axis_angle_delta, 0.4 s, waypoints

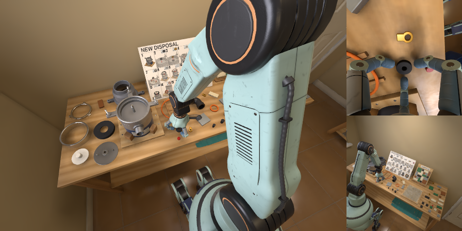R 330 13 5, 0 0 -100, -57 82 0, 44, tips 0 -30 133, 26 15 133, -26 15 133. Base. Camera 43 180 637, 50 -23 -83, -42 -91 0

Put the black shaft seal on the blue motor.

position: 0.0 0.0 -0.7; rotation: -0.04 -1.00 -0.02 0.2; gripper: 4.4; thumb: 0.0 0.0 0.0; index: -0.1 -0.1 0.0; middle: 0.0 -0.1 0.0
